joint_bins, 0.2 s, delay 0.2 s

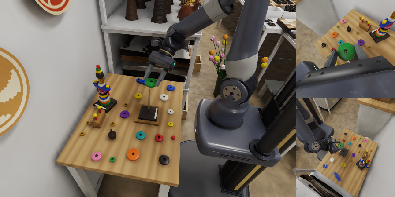R joints 32 17 115 53 63 57, 401 -23 218, 35 62 -71, 87 -49 0, 57. Torso joints 471. Base. Camera 310 577 677, 12 -72 -68, -98 -19 2

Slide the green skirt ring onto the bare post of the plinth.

127 135 131 133 122 119 104 128 128 128 128
